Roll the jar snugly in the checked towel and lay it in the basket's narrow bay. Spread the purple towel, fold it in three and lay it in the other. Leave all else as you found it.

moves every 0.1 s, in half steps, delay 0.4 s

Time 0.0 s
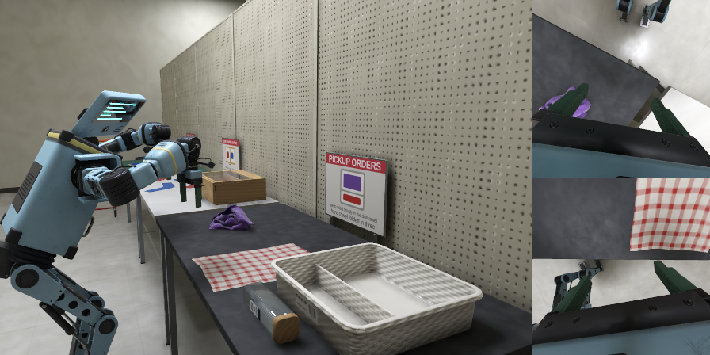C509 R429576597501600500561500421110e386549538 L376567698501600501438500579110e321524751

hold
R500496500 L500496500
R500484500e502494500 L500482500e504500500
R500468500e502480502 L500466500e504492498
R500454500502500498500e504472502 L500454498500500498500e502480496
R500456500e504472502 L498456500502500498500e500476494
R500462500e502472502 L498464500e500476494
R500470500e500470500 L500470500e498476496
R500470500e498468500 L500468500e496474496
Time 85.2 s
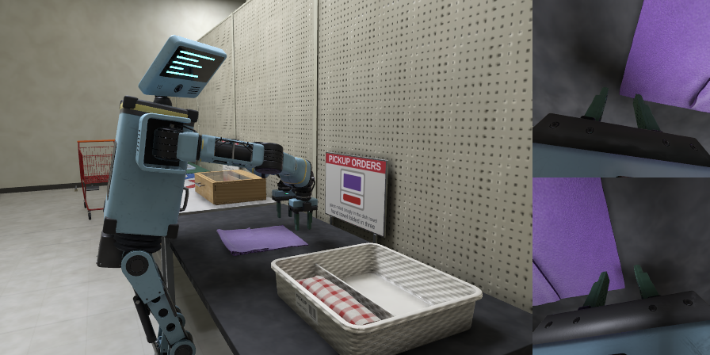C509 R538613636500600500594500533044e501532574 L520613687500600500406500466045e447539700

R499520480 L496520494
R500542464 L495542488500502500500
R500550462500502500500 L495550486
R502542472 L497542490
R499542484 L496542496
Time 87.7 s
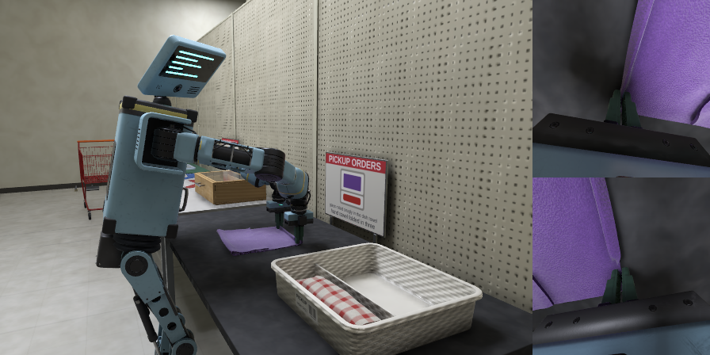C509 R532625627503600501594497533005e504534561 L512625682503600501406503467005e442543708

R500502500500500500500
hold
hold
hold
hold
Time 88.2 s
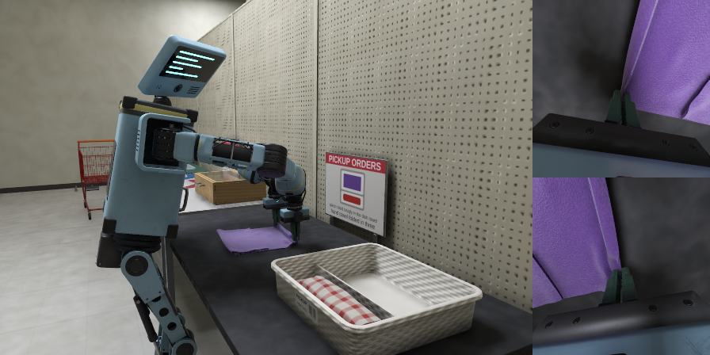C509 R530622626505600502594495533005e504533560 L511622682505600502406505467004e441542709

R500502500
hold
R500504500 L498504500
hold
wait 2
R474474491502500494500 L476476493502500494500
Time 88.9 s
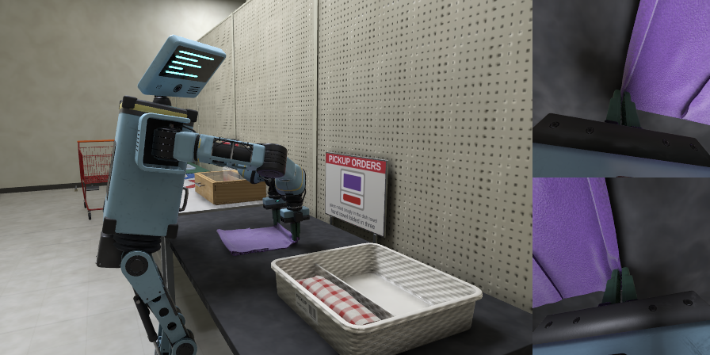C509 R530622626505600502594495533005e504533560 L511622682505600502406505467004e441542709

R449448481505500488500 L451448483505500488500
R437434476505500486500e509440448 L435432478505500486500
R433434474505500486500 L431434476505500486500
R433442474505500486500 L433442478505500486500
R433458474505500486500 L433458478507500486500
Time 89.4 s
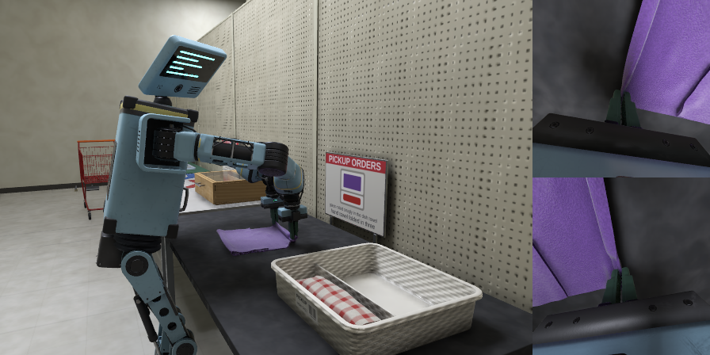C509 R525616624510599504594490532005e505528554 L506616680510599504406511468004e438538716

R431482472505500484500 L429480476507500484500
R430500470505500482500 L425500474507500482500
R425516472505500480500 L423516474507500480500
R425524472505500480500e499530510 L425524476507500480500
R429528474505500480500e499538518 L429528476507500480500
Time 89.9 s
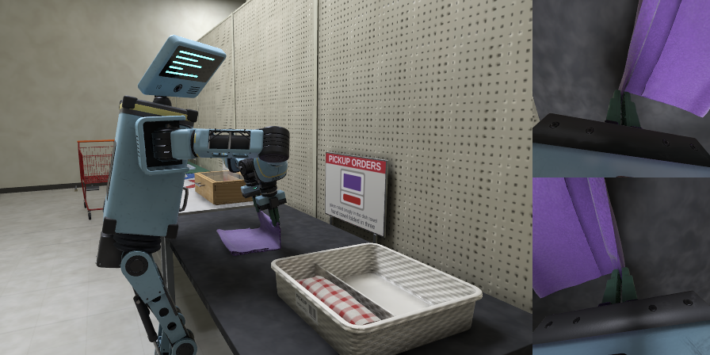C509 R507603617524596510591474531005e506518543 L487603673524597509409526469004e429532728

R437528476507500480500e497548522 L437530478507500480500
R443530479507500484500 L443532481507500482500
R451532481505500488500 L451530483505498486500
R459532484503500490500 L459532486505498490500
R463534484503502490500 L463536488504500492500e501534482
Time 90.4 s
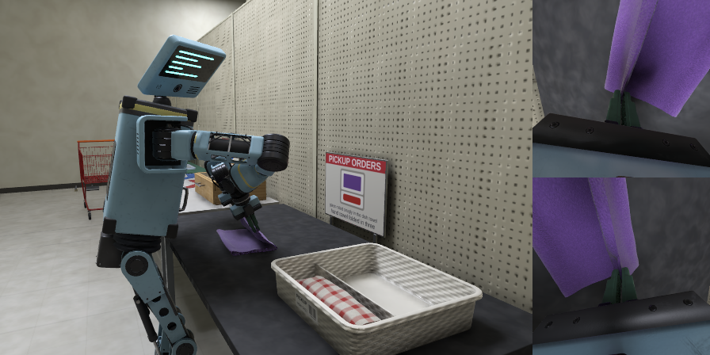C509 R487609610542589516584455529005e505528545 L468609666542589515415545471004e424540730

R467534486503500490500 L465534486505500490500e521510475
R469530488503500490521 L469530486505500490522e563470455
R476520491e486540507 L476518493504500494500e567456456
R484510493500500498500 L484508499e535476476
R490500495 L488502499e513492489
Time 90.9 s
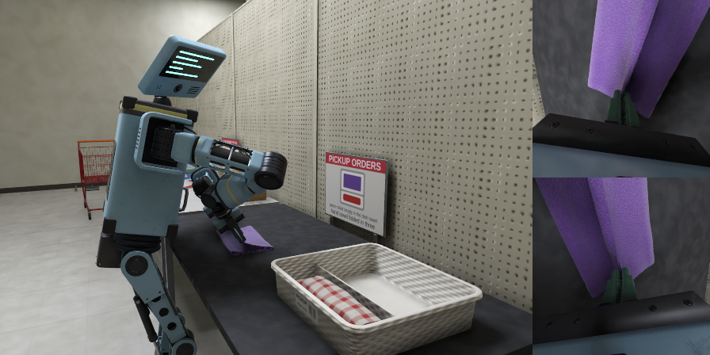C509 R476618606551584519579445527005e502542551 L456618662551584518421555473004e425549725

R488498497 L488500497e508496492
R482488495495500510500 L482488493495500510500e504486502
R474470491491500522500 L474468491493500522500e501468514
R474460491488500527500 L474460491490500528500e497456522
R476462491488500529505 L476464491488500531505
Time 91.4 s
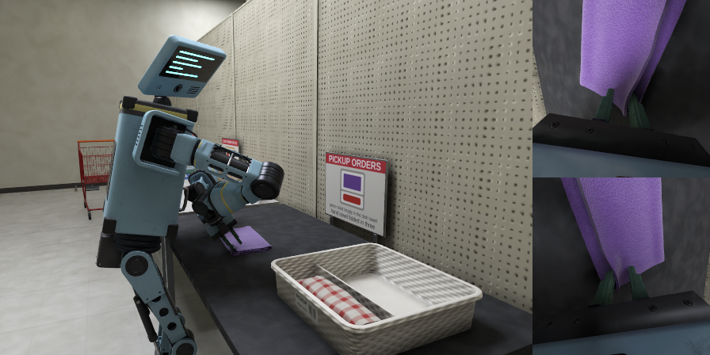C509 R471620604554582520578443526026e500548552 L452620661554582520422557474026e434543718

R492472498488500527500 L492472498490500529500
R516482507491500526505 L516480507493500526505
R543488518493500524500 L543488516493500524500
R565490528493500522505 L565490526491500522504
R578492532493500522500 L578490530491500522500
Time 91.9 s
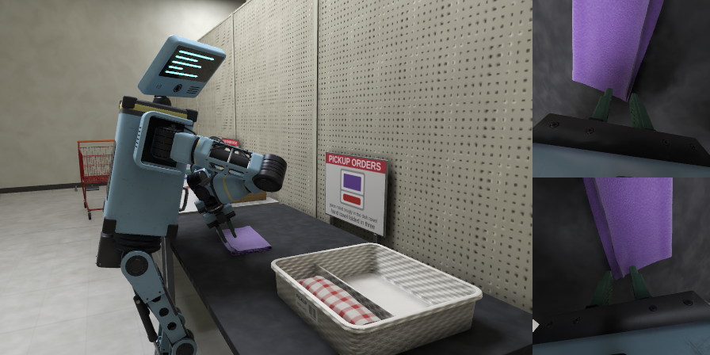C509 R466612602533594511589465531031e503539547 L446612659532594512411535470031e433533723

R586492537493502524505 L586492535491500522505e500464504
R584492535493502524500 L584494535491500524500
R572492530493500522500 L575494528493500522500
R545496519495498514500 L545494517495500514500
R518498509 L516496507498502506500
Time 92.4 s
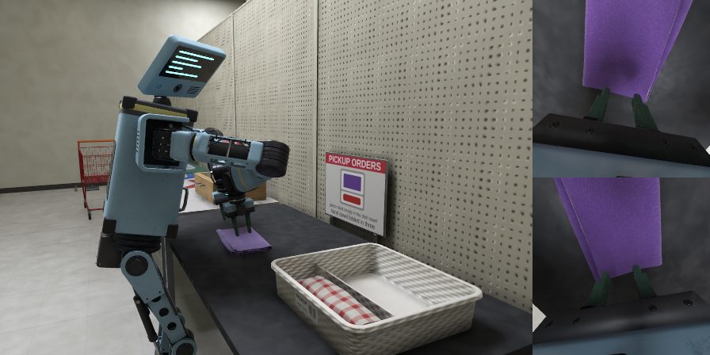C509 R483609610511599504594488532045e505528541 L464609666511599504406512467045e431522728

R502500500500500500500
R498500498
L500502500
hold
R504504502500500504510 L506506496498498504510
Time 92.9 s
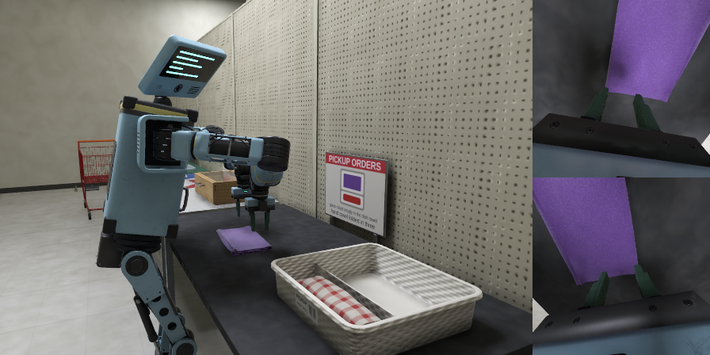C509 R494607614500600500594500533045e505526543 L474607670500600500405500468045e433520726

R518518509495500512500 L521518489495498512500
R527536516493500520500e500518532 L533534484493500520500
R525558513493498522500 L531558492493500522500
R518566507495498516500 L520568501495500518500
R506556502498500508500 L506556502
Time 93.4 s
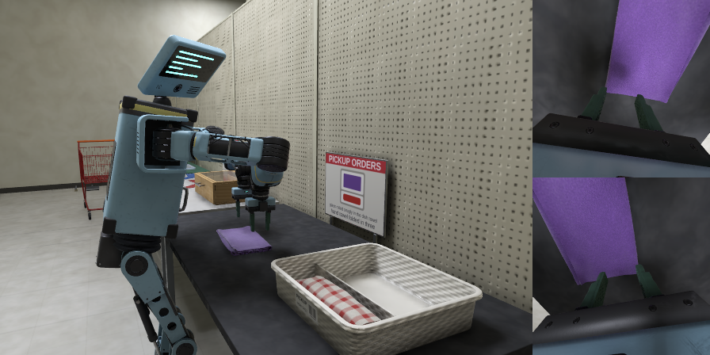C509 R495609615496600499594504533055e505527544 L476609669496600499406496467055e434522724

R502536502 L500536500
R500528500 L500528500
R498522498500500500486 L498522500500500498486
R494510498500500498500 L494510498
R486510495500500498477 L488506495500498498473
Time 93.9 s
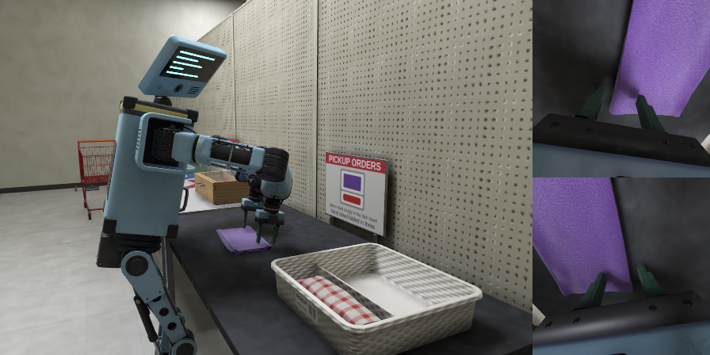C509 R499623617484598494593517533055e504536551 L481624668483598495407483467055e439534716

R482506493502500496500 L486504495500500496500
R488506493502500496490 L488504497502500494490
R488508493500500496490 L486504497502500496490
R488508493500500494490 L488506497502500496491
R486508493502500496491e502496496 L486506497502500496491
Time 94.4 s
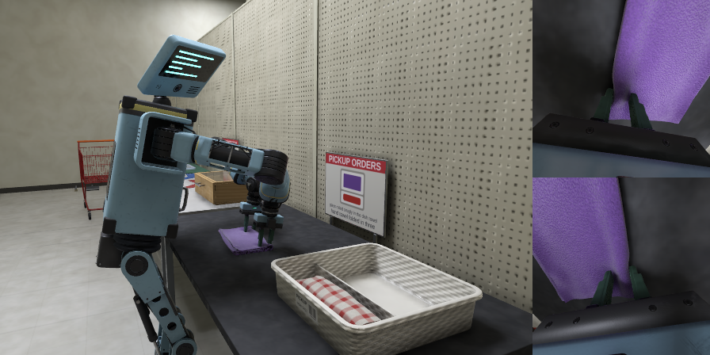C509 R497625616486599495593515533028e504537550 L479626668486599495407485467028e438535717

R488508493502500496494 L486506497502500496493
R490508493500500498494 L490506499500500498494
R496508494498500500495 L496506502500500500495
R498508496498500500495 L496506502500500500495
R496504496498500498500 L494502502502500498495
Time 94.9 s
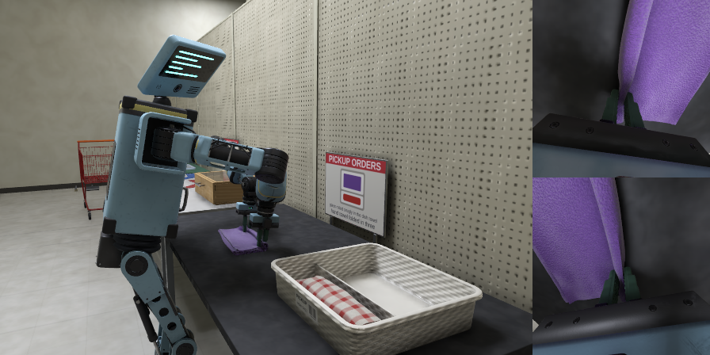C509 R494625615490599497594511534009e504535549 L476625666490599497406489467010e438533719

R492490494500500494500 L490486499504500494500e500480506
R488474491503500488500 L488472499505500490500e495468512
R488464491505500486500 L488462499505500488500
R490466495505500488500 L490464497505498488500
R494482498 L494482498
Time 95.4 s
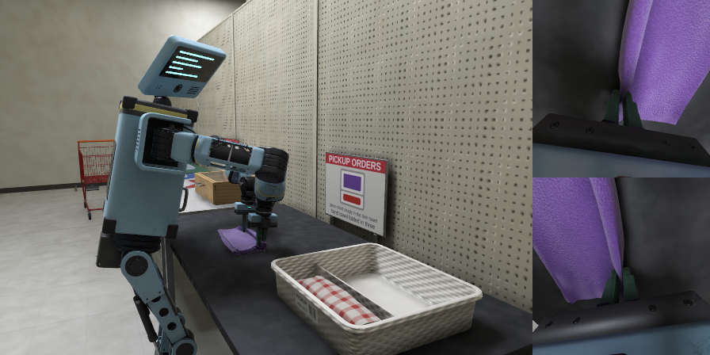C509 R494624615492600497594508534008e505535548 L475624666492600497406492467008e437532720

hold
hold
hold
hold
hold
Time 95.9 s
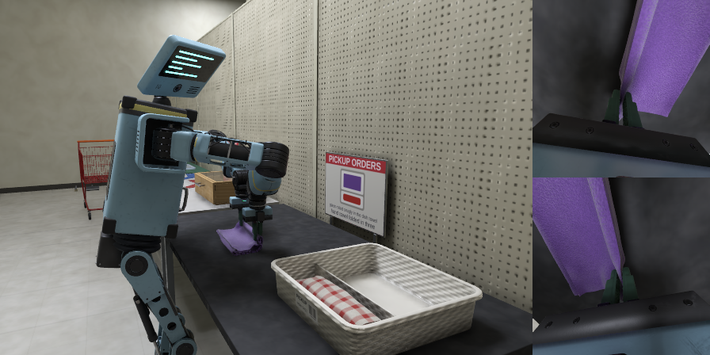C509 R491617614500600500594500534007e505531545 L473618666500600500406500466008e436526722

L500500502
R498500498
hold
L500500500
hold
R502500500 L500498500
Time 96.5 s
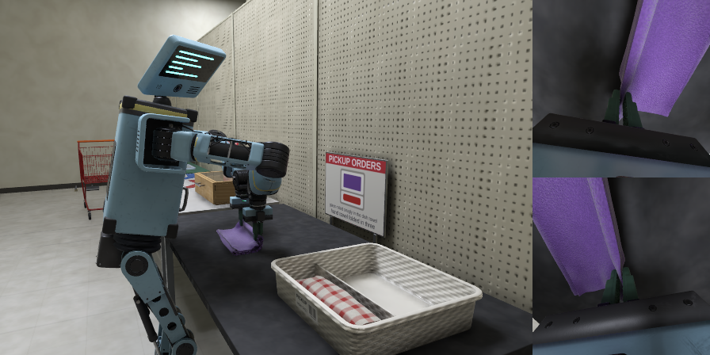C509 R491617614500600500594500534007e505531545 L473617666500600500406500466008e436526722

R508472498 L502472498
R516432495500496500500 L506432494500496500500
R522408495500492500500 L510408493500494500500
R524406493498492500500e501442480 L511406491500494500500
R524410493498494500500e499444482 L513410489500492502500
R528410494500494500500e497448478 L515410489502492502500
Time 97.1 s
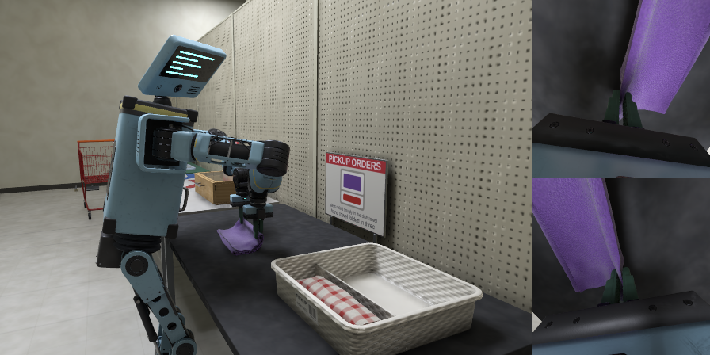C509 R493610613500600501594500535007e505526543 L474610665500600500406500465008e436522723

R537414488 L525414485
R547418483 L535418480500498500500e513454477
R557418479498498500500 L552418475
R564420474 L562420473
R564426472500498500500 L564426474
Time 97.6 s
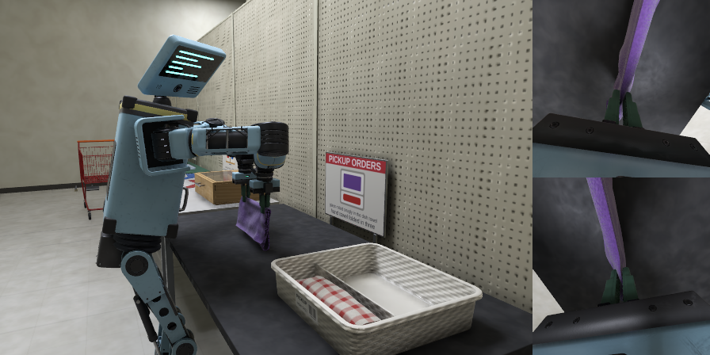C509 R501585611500600501592500540007e505512536 L478585662500600500408500460008e436509722

R559434475 L560432473500498500500
R539458482 L539456482
R516482493
L502500502
hold
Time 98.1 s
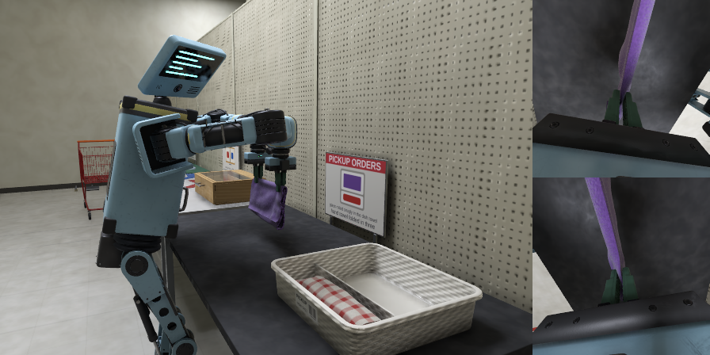C509 R517563604500600500591500541007e502504529 L494563654500600500409500459008e442499711

hold
hold
B500499500
B500497500
R500500500 B500494500
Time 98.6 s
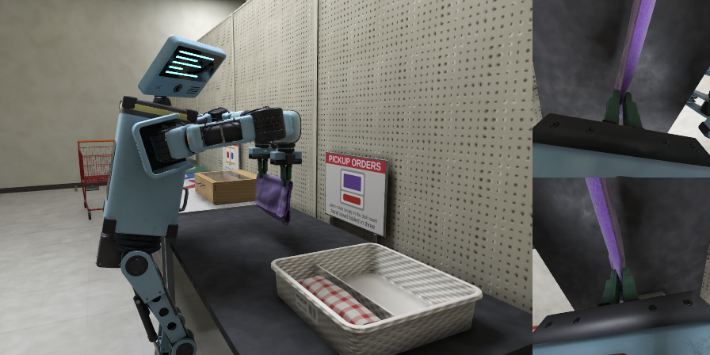C509 R519561604500600500591500541007e502503528 L496561654500600500409500458008e443499709

L500500498 B500492500
B500490500
B500487500
B500485500
B500483500
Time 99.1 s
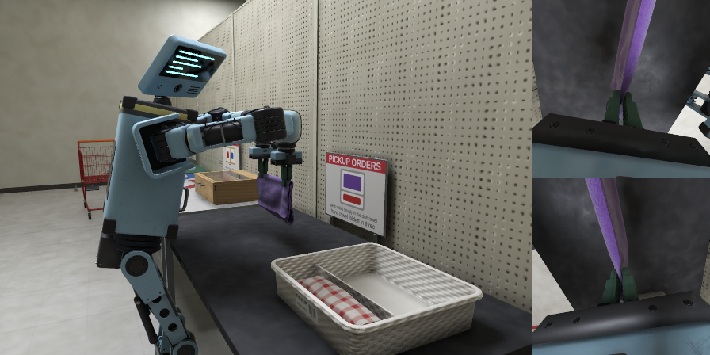C509 R520561602500600500591500541007e503503526 L497561652500600500409500458008e444499707

B500481500
B500479500
B500477500
B500475500
B500473500
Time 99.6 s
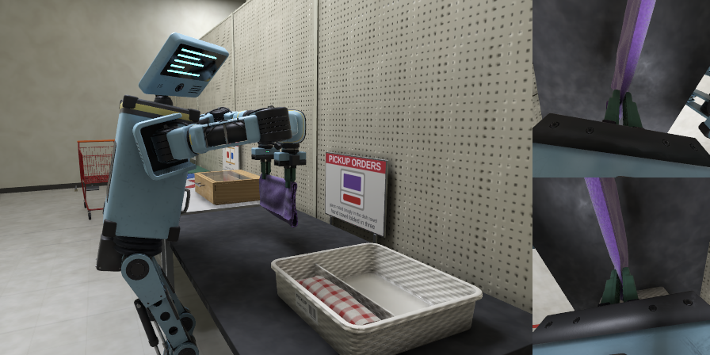C509 R523561594500600500591500541007e506503518 L500561644500600500409500458008e447499699

B500472500
B500470500
B500469500
B500467500
B500466500
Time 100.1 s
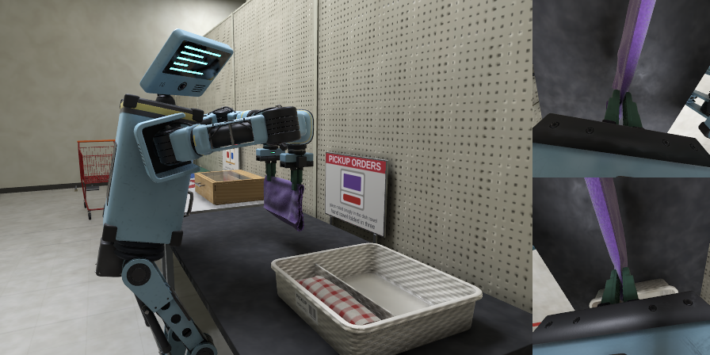C509 R529561581500600500591500541007e512503505 L506561631500600500409500458008e453499686

B500465500
B501464500
B501462500
B500462500
B500462500
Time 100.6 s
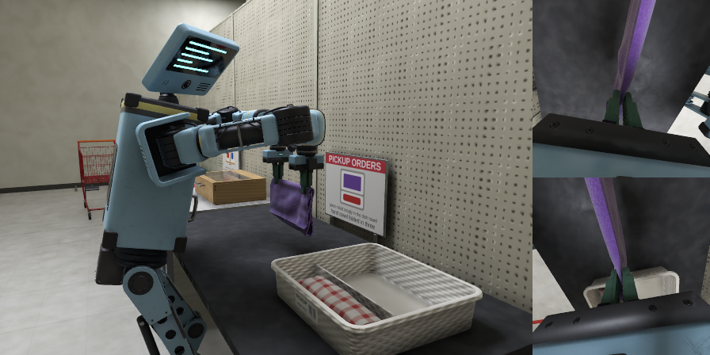C509 R536561564500600500591500541007e519503489 L513561614500600500409500458008e460499669

B500461500
B500460500
B500460500
B500461500
B500461500
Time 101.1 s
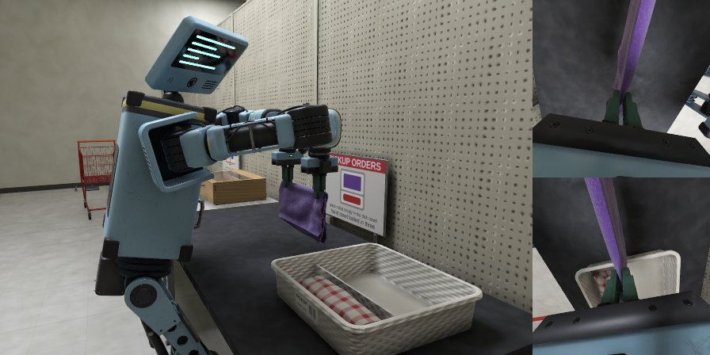C509 R544561544500600500591500541007e527503469 L521561594500600500409500458008e469499650

B500461500
B500460500
B500461500
B500462500
B500463500
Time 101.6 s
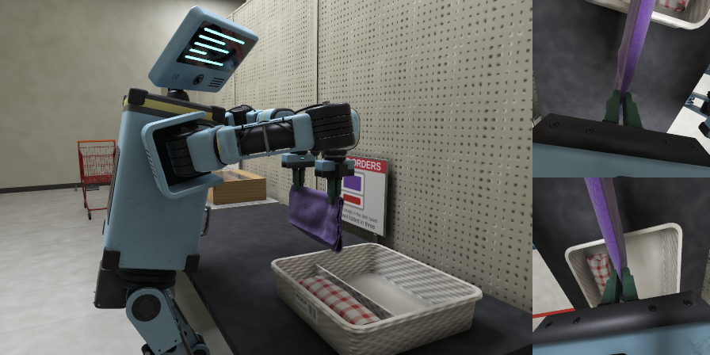C509 R553561524500600500591500541007e536503449 L530561574500600500409500458008e477499630

B500464500
B500465500
B500465500
B500467500
B500468500
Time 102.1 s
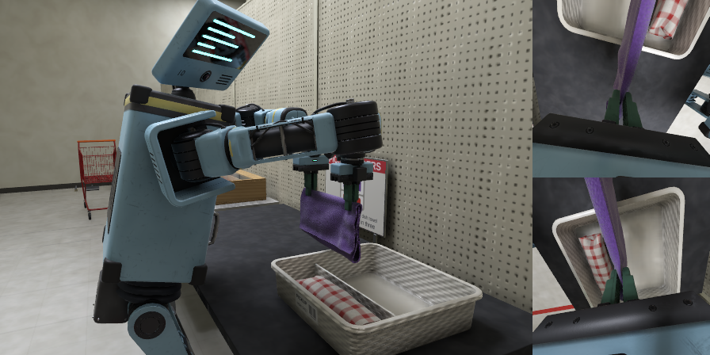C509 R561561505500600500591500541007e544503430 L538561555500600500409500458008e485499610

B500470500
B500471500
B500473500
B500475500
B501477500
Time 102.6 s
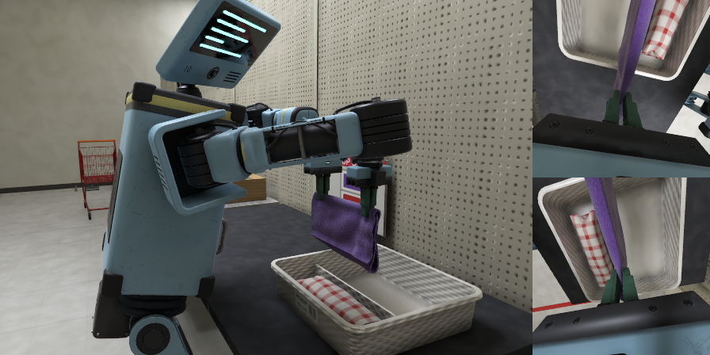C509 R568561488500600500591500541007e551503413 L545561538500600500409500458008e492499594

B501479500
B500481500
B500483500
B500485500
B500487500
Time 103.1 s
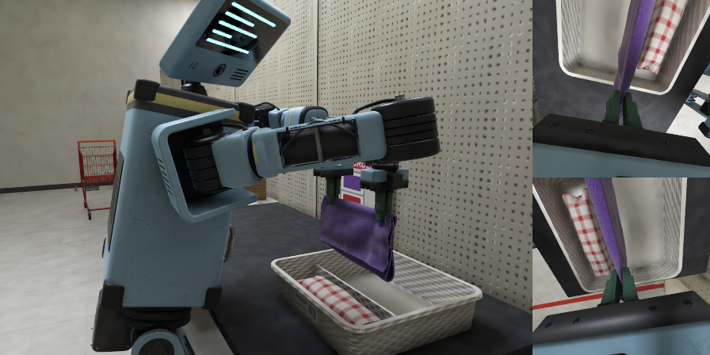C509 R574561476500600500591500541007e556503401 L551561526500600500409500458008e498499581

B500489500
B500491500
B500494500
B500496500
hold
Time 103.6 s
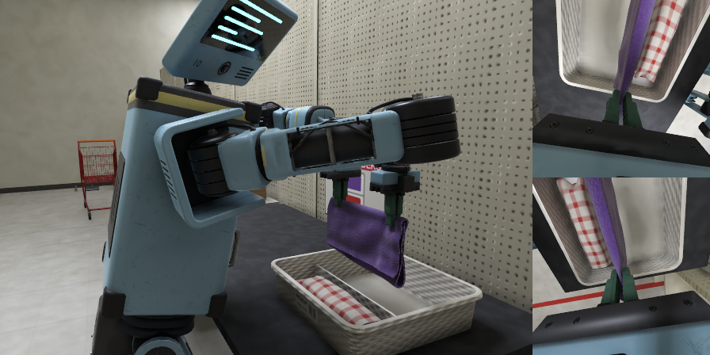C509 R577561468500600500591500541007e560503393 L554561518500600500409500458008e501499574

hold
hold
hold
hold
hold
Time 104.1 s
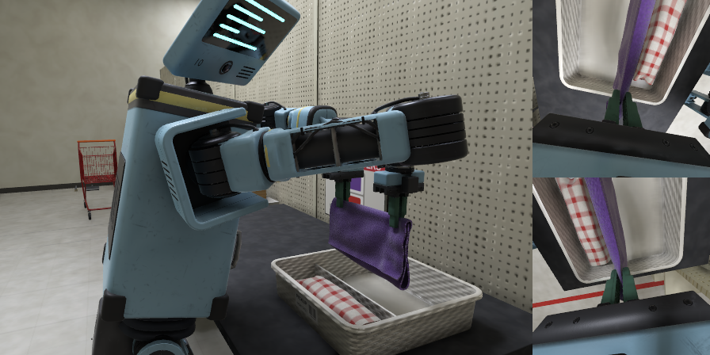C509 R577561467500600500591500541007e560503391 L555561517500600500409500458008e502499572

hold
hold
hold
hold
R504524502 L504524502
R508548504 L508548502
